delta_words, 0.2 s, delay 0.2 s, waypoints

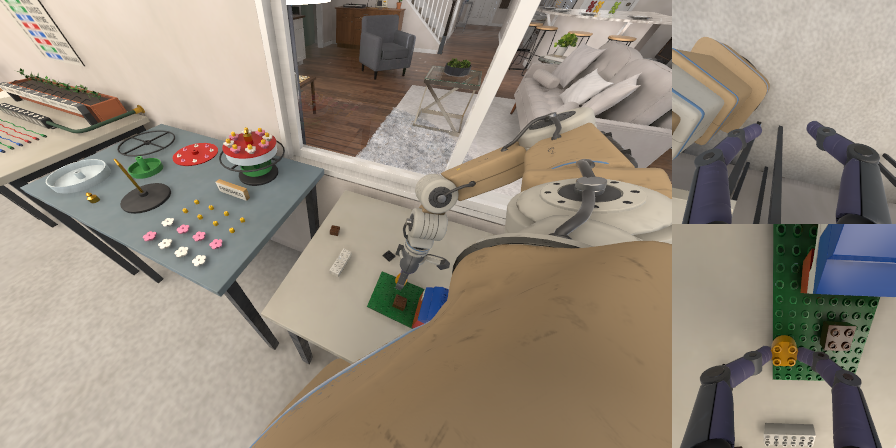R 196 600 323, -1 100 -1, -46 -1 -89, 25, tips 0 -21 145, 0 21 146. L -426 506 -118, 0 100 0, -100 0 8, 51, tips 0 34 146, 0 -33 146. Base. Head -42 48. Camera 639, 0 75 67, 100 0 0

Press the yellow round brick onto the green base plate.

R down 8 tipaway 0 close 14t500528486i500459476 L left 1 tipaway 1 ccw 1 close 1t500499499i500500500 B500500501 E502500
